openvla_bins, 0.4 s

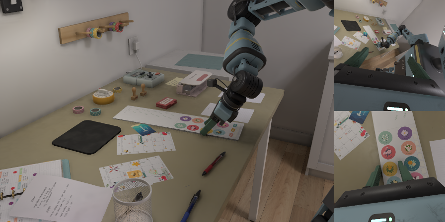R 132 54 1085, -51 64 58, 36 -45 82, 47. L 204 -243 393, -8 4 100, 87 -49 9, 110. Camera 527, 0 -91 -42

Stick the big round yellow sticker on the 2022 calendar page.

128 128 128 129 129 128 93 128 128 128 128 128 128 255
